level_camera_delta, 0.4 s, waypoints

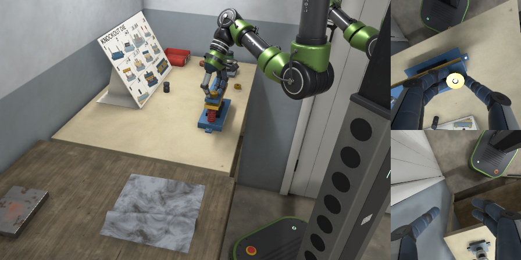R 532 504 1418, 0 100 0, -50 0 -87, 60, tips 0 -39 145, 12 38 146, -12 38 146. L 82 531 1024, 0 100 0, -67 0 -74, 25, tips 0 22 145, 12 -20 147, -12 -20 146. Base. Camera 671, 2 56 83, 100 -4 0

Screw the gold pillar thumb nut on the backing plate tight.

R500500500500500500501t500500500i500500500m500500500 L500501501500518501482t500478490i500516493m500515494 B500500500
